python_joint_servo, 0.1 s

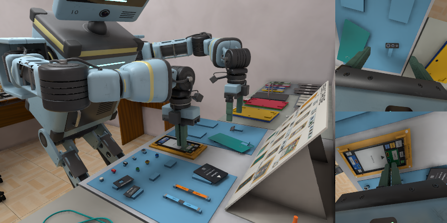R joints 119 15 -93 91 85 -86 165, 513 -21 788, 1 0 -100, 100 1 1, 4. L joints 132 36 -106 83 -82 80 -135, 598 231 821, 0 0 -100, 0 100 0, 100. Torso joints 310. Base. Camera 855 -558 1098, -56 77 -31, 82 58 -5
right.servo_j([2.078, 0.265, -1.617, 1.585, 1.490, -1.508, 2.888])
right.gripper.move(0.004)
left.servo_j([2.298, 0.631, -1.843, 1.448, -1.426, 1.403, -2.355])
left.gripper.move(0.100)
torso.move(0.310)
base.move(0.000, 0.000, 0.000)

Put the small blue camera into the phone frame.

right.servo_j([2.081, 0.382, -1.608, 1.748, 1.486, -1.522, 2.924])
right.gripper.move(0.017)
